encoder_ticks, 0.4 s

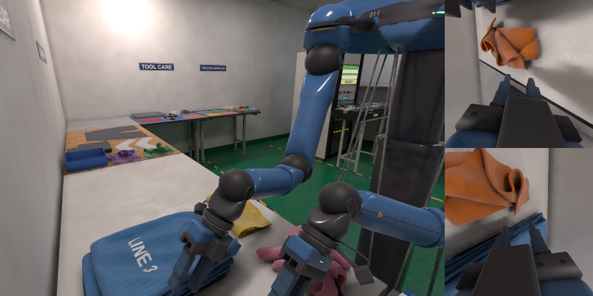R joints -16 19 89 -8 -72 -77, 661 -84 879, 60 3 -80, 80 3 60, 42. L joints -27 0 111 -16 -76 -66, 529 53 875, 63 -3 -78, -78 3 -63, 36. Torso joints 666. Base. Camera 792 260 1278, -52 -80 -29, -83 55 -1
1870,2261,3058,1956,1231,1175,42,1742,2048,3315,1869,1189,1293,36,666,0,0,2048

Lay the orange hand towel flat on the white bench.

1868,2258,2972,1949,1371,1182,42,1720,2007,3243,1803,1373,1359,36,666,0,0,2048
